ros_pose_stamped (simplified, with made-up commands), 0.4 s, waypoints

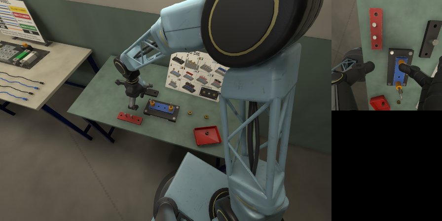R 293 608 174, 0 0 -100, 97 26 0, 58, tips 0 -41 164, 30 124 157, 0 40 167, -30 124 157. Camera -3 240 821, 43 27 -86, 53 -85 0
pose: {position: {x: 0.2933, y: 0.6079, z: 0.1737}, orientation: {x: 0.610, y: 0.792, z: -0.002, w: 0.000}}
gripper: {position: 0.0576}
thumb: {thumb_x: 0.0000, thumb_y: -0.0412, thumb_z: 0.1644}
index: {index_x: 0.0303, index_y: 0.1243, index_z: 0.1572}
middle: {middle_x: 0.0000, middle_y: 0.0396, middle_z: 0.1669}
ring: {ring_x: -0.0303, ring_y: 0.1243, ring_z: 0.1569}

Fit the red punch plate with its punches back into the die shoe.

pose: {position: {x: 0.2259, y: 0.6702, z: 0.0438}, orientation: {x: 0.610, y: 0.792, z: -0.001, w: -0.001}}
gripper: {position: 0.0572}
thumb: {thumb_x: 0.0000, thumb_y: -0.0407, thumb_z: 0.1648}
index: {index_x: 0.0303, index_y: 0.1246, index_z: 0.1569}
middle: {middle_x: 0.0000, middle_y: 0.0393, middle_z: 0.1668}
ring: {ring_x: -0.0303, ring_y: 0.1238, ring_z: 0.1574}
